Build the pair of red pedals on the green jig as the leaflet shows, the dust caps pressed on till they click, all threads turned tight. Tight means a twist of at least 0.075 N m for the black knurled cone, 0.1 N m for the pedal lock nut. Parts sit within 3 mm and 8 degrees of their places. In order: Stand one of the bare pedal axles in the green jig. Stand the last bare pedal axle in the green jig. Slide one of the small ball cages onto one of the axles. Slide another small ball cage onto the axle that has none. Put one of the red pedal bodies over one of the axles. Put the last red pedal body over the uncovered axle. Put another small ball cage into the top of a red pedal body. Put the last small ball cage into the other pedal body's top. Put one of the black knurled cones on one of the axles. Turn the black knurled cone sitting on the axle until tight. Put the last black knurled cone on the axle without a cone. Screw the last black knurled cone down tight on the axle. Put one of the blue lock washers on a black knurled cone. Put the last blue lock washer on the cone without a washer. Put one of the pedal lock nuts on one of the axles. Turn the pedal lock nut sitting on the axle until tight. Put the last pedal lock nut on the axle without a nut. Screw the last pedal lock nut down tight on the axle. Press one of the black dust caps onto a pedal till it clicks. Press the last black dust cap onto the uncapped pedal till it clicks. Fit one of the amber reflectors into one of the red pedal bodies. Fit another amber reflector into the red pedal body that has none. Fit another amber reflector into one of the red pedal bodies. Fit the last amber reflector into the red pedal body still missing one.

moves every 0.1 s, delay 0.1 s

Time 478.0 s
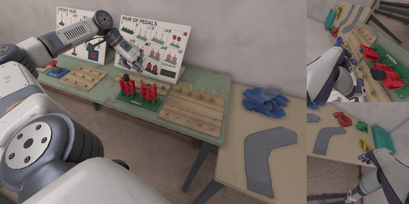C546 R642569208500600500574500567096t515488623i521606624m504606625r487607622l472604602e589543120 L484601393514597521416500554023t516480606i517427607m506457574r490460566l478461559e407553335 E547546

L524541507498498501500
L514545504499499500500
L508541503
L506532502500499500500
L504518501
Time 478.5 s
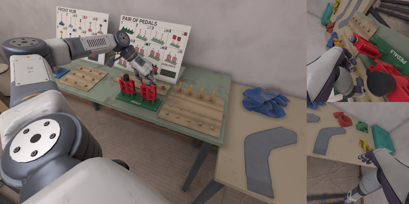C546 R642569208500600500574500567096t515488623i521606624m504606625r487607622l472604602e589543119 L491621395512597519415500552023t516480606i517427607m506457574r490460566l478461559e415553341 E547546

L501505500500500500500
hold
hold
L500500500
hold
L501505500499500501500
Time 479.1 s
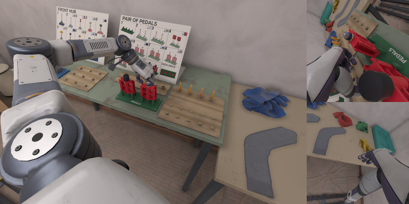C546 R642569208500600500574500567096t515488623i521606624m504606625r487607622l472604602e589543119 L491621395512597519415500552023t516480606i517427607m506457574r490460566l478461559e416553341 E547546

L501514500496500503500
L501520501495500503500
L501520501497500502500
L500517501
L499512500
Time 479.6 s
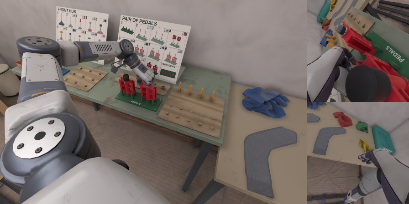C546 R642569208500600500574500567096t515488623i521606624m504606625r487607622l472604602e589543119 L491629395509599514415500552023t516480606i517427607m506457574r490460566l478461559e421554344 E547546

L500507499
hold
hold
Lt501495500i501505500
hold
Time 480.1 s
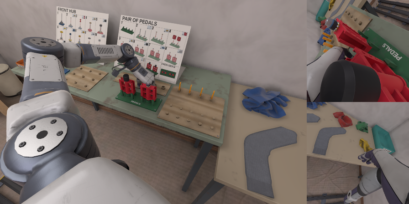C546 R642569208500600500574500567096t515488623i521606624m504606625r487607622l472604602e589543120 L491632395509599514415500552023t516480606i517427607m506457574r490460566l478461559e421555345 E547546

Li500505500
Lt500498500i500505500
Lt500498500i500505500
Li501505500
Lt500501500i500501500
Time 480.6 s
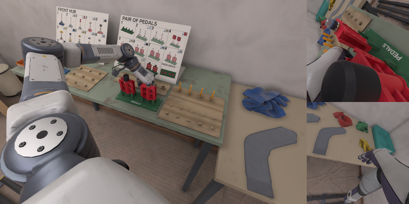C546 R642569208500600500574500567096t515488623i521606624m504606625r487607622l472604602e589543120 L491631395509599515415500552014t517474606i517435608m506457574r490460566l478461559e421555345 E547546

Lt500499499i500502499m500500499r500500499
Lt500496498i500504498m500500497r500500497l501499498
Lt500494498i501505497l501499497
Li501505498m500500497r500500497
Lt500495499i501507498m500500497r500500497l501500498
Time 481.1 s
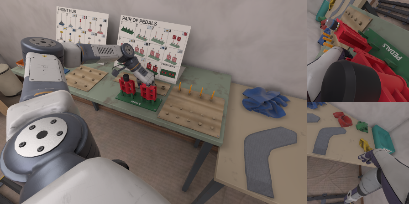C546 R642569208500600500574500567096t515488623i521606624m504606625r487607622l472604602e589543120 L491631395509599515415500552012t517473606i518436607m507457571r490459563l479460557e421555345 E547546

Lt501495498m500500497l500500498
Lm500500497r500500497l500500498
Lm500500497r500500497l500500498
L500499500
L500491499499500500500t500495498m500500497r500499497l500499498
